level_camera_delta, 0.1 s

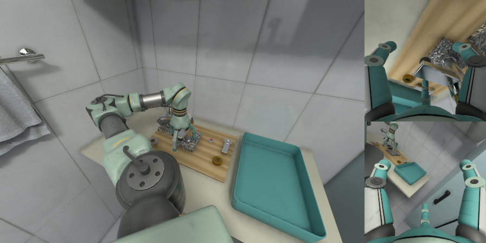R 362 171 -279, 3 7 100, 100 -7 -3, 142, tips 0 -82 147, 71 41 147, -71 41 147. L -7 461 499, 1 100 0, -64 0 77, 125, tips 0 68 147, 62 -36 147, -62 -36 148. Base. Head 72 35. Camera 577, 0 58 81, 100 -1 0

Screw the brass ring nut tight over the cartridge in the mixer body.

R500500500500500500500 L503454499500500500486t500496500i491505499m508504499 B500500500
